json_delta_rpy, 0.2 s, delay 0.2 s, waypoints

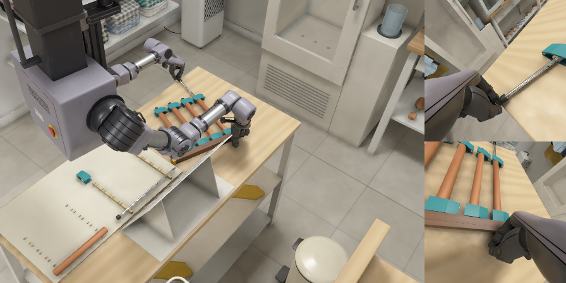R 591 -160 819, -22 -26 -94, 61 72 -34, 0, tips 14 40 124, 21 50 125, 5 49 124, -12 41 60, -27 39 55. L 674 329 816, 0 1 -100, -98 18 0, 0, tips 15 -39 124, 21 -51 126, 5 -51 126, -11 -40 66, -27 -38 59. Base. Camera -417 -1035 2231, 49 49 -73, 75 -66 5

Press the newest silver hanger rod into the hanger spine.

{"right": {"position": {"x": -0.2, "y": 2.8, "z": 0.0}, "rotation": {"roll": 0.0, "pitch": -0.1, "yaw": 0.0}, "thumb": {"thumb_x": 1.6, "thumb_y": 3.7, "thumb_z": -1.1}, "index": {"index_x": 0.0, "index_y": -1.6, "index_z": -1.0}, "middle": {"middle_x": 0.0, "middle_y": -1.3, "middle_z": -0.1}, "ring": {"ring_x": 0.1, "ring_y": -0.6, "ring_z": -1.4}, "little": {"little_x": 0.2, "little_y": 0.1, "little_z": -0.9}}, "left": {"position": {"x": -10.4, "y": -64.4, "z": 0.0}, "rotation": {"roll": 0.1, "pitch": -0.3, "yaw": 0.0}, "thumb": {"thumb_x": 1.4, "thumb_y": -14.0, "thumb_z": -5.2}, "index": {"index_x": -1.0, "index_y": 8.4, "index_z": -3.1}, "middle": {"middle_x": 0.0, "middle_y": 6.2, "middle_z": -3.8}, "ring": {"ring_x": 0.0, "ring_y": 0.0, "ring_z": -3.0}, "little": {"little_x": 0.0, "little_y": 0.0, "little_z": -3.0}}, "base": {"forward": 0.4, "left": 0.2, "turn_left": 0.0}}
